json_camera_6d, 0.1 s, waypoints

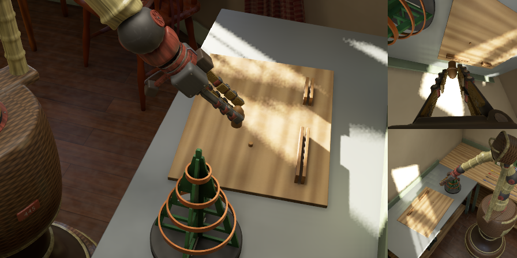R 81 -41 1086, 63 48 61, -16 -69 71, 28. Camera 963, 1 -72 -70
{"arm": {"position": [0.081, -0.041, 1.086], "rotation": [-0.760, 0.544, 0.354, -0.162, -0.688, 0.708], "gripper": 0.028}}

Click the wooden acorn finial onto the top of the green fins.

{"arm": {"position": [0.055, -0.048, 1.005], "rotation": [-0.767, 0.523, 0.372, -0.127, -0.692, 0.711], "gripper": 0.000}}
